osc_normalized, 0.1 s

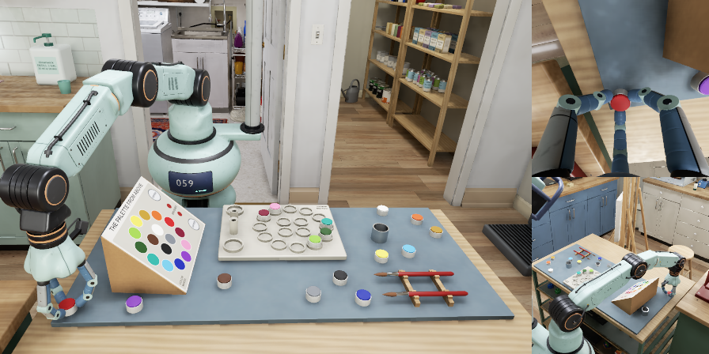R 659 -163 33, 0 0 -100, 65 76 0, 25, tips 0 -21 145, 18 10 145, -18 10 145. Base. Camera 1221 167 591, -89 7 -45, 6 100 3

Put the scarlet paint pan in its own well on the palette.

[0.017, 0.014, 0.068, 0.000, 0.000, 0.000, 0.85, 0.000, 0.000, 0.000, 0.000, 0.000, 0.000, 0.000, 0.000, 0.000, 0.000, 0.000, 0.000]
